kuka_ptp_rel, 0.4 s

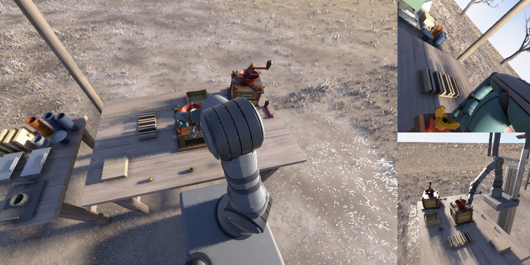R joints -48 19 -45 127 103 41 -124, 472 146 955, 18 18 -97, 68 68 26, 0, tips 18 37 68, 15 38 104, 5 37 62. Torso joints 562. Base. Head -11 54. Camera 11 145 1524, 57 -12 -81, -20 -98 0

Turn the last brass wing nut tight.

PTP_REL {A1 1.78, A2 0.01, A3 -1.60, A4 1.92, A5 -0.54, A6 2.84, A7 -2.50}
